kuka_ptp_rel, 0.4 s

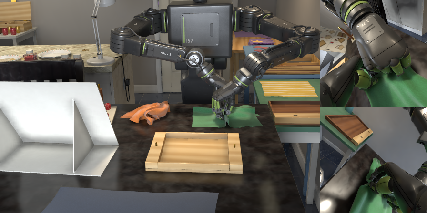R joints 86 16 -101 100 83 -41 -7, 404 101 934, 10 1 -100, -1 100 1, 0, tips 16 42 124, 23 56 124, 5 52 126, -10 40 61, -21 40 55. L joints 80 40 -90 89 109 -57 -50, 486 100 933, 1 1 -100, 0 100 1, 0, tips 15 -38 124, 22 -52 126, 7 -52 125, -10 -40 64, -21 -39 58. Torso joints 455. Base. Camera 1840 70 1482, -93 -14 -35, -13 99 -4

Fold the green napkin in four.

R: PTP_REL {A1 2.79, A2 1.09, A3 2.69, A4 1.39, A5 3.47, A6 -2.97, A7 -0.57}
R: SET_ring({ring_x 0.1, ring_y 0.9, ring_z -3.1})
R: SET_little({little_x -0.9, little_y -0.2, little_z -1.9})
L: PTP_REL {A1 2.49, A2 -0.29, A3 1.64, A4 0.41, A5 0.77, A6 -2.81, A7 2.10}
L: SET_thumb({thumb_x 0.3, thumb_y -3.6, thumb_z -2.2})
L: SET_index({index_x -0.3, index_y 2.3, index_z -1.0})
L: SET_middle({middle_x 0.0, middle_y 2.0, middle_z -1.3})
L: SET_ring({ring_x 0.1, ring_y 0.1, ring_z -3.8})
L: SET_little({little_x 0.1, little_y -1.0, little_z -1.7})
